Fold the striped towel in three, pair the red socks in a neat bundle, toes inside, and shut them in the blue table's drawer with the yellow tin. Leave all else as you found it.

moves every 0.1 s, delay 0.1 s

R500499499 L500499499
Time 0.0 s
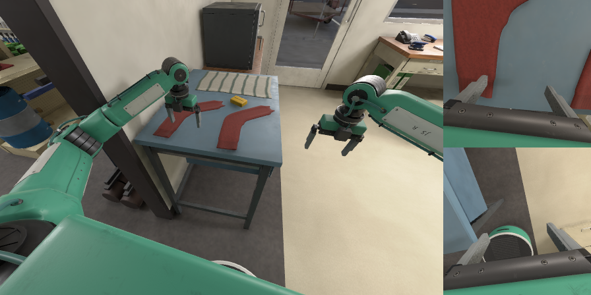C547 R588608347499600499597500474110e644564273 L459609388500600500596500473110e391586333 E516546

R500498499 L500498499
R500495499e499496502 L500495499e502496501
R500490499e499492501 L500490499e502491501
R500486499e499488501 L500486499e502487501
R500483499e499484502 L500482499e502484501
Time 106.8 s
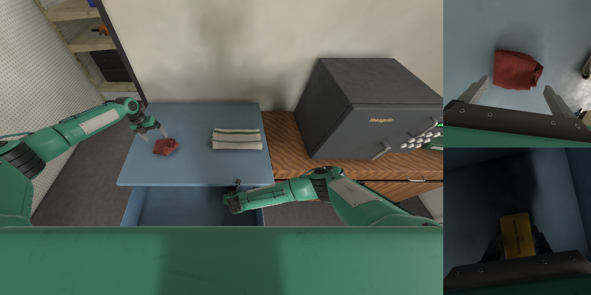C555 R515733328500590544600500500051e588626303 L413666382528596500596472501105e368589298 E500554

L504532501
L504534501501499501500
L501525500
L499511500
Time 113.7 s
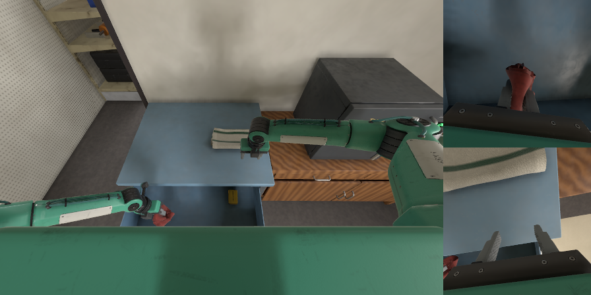C555 R534662352500600508600500500064e617583316 L425715300527596500596473500018e351599262 E500554

R534497537495500500500e504493499 L498535499
R528498528496500500500e501495501 L498527499
R517498517 L498519499
R507498507 L498511499
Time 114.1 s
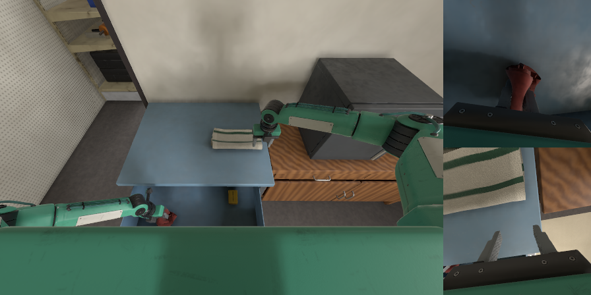C555 R547661368499600500600501500060e620579315 L423730299527596500596473500018e357608264 E500554

R502499501 L499505499
R501499499500500500500
hold
hold
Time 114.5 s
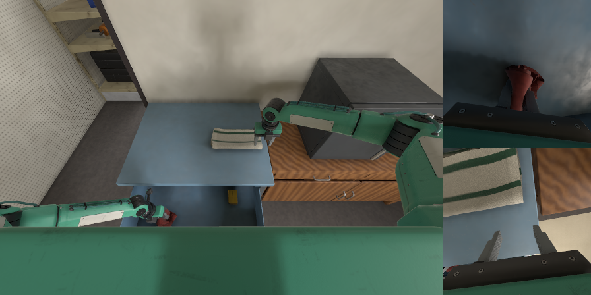C555 R548661369499600500600501500060e620579315 L423731300527596500596473500018e358609264 E500554

L500499500500500500500
hold
hold
hold
L500499499
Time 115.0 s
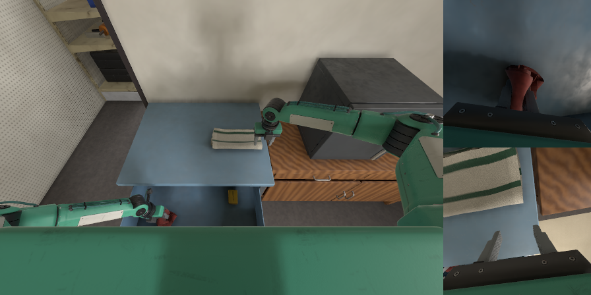C555 R548661369499600500600501500060e620579315 L423731300527596500596473500018e358609264 E500554

hold
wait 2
R500500501 L501500500500500500505
R501503510500500502500 L501501499
R501507522500500506500 L500502499500500501522
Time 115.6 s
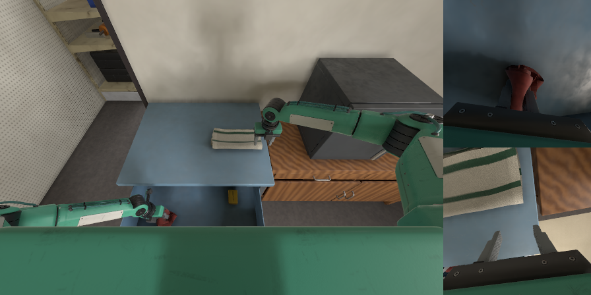C555 R548661369499600500600501500060e620579315 L423731300527596500596473500020e358609264 E500554

R502511538500500510500 L500501499
R503514550500500513500 L500497500500500500518
R504515549501500513500 L499490499
R503511539501500511500 L499482499
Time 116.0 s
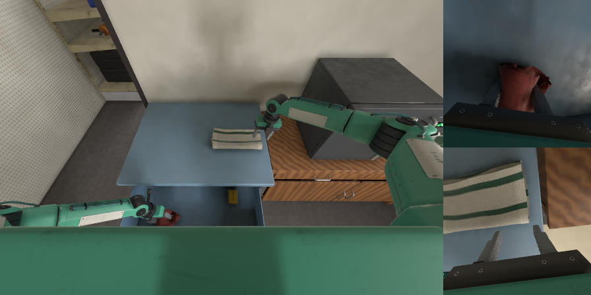C555 R548666385486599499599514500060e614585317 L423731300527596500596473500060e358609264 E500554

R502506523501500506500e482507508 L498471499
R500502509501500502500 L498462500500500501500
R500499502501500501500 L499454501500500504500
L502450502500501506500
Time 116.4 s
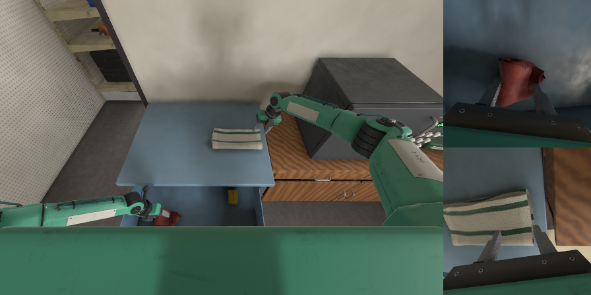C555 R548670397475597499597525500060e607588320 L422719300526596500596474500060e353602261 E500554

L504445505500501509500
L506441506500500512500e495482508
L508439509500500513500e499485515
L509442513500500512500
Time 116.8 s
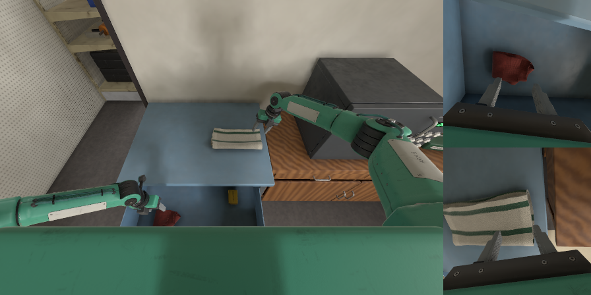C555 R548670397475597500597525500060e607588320 L423695302513599500599487500060e349593261 E500554

L512448523500500508500
L517456534500500505500
L523465542
L527475546499500499500
